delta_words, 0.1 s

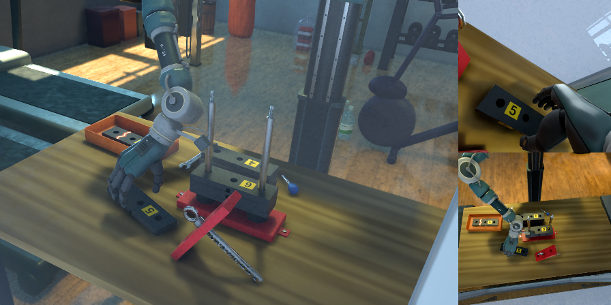R -158 552 756, -9 99 11, -75 1 -66, 67, tips 15 6 124, 20 88 126, 4 88 126, -12 88 122, -27 90 109. Base. Camera 1395, 4 49 87, 100 -7 0

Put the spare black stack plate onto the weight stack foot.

R down 3 close 1t500500500i500500500m500500500r500500500l500500500
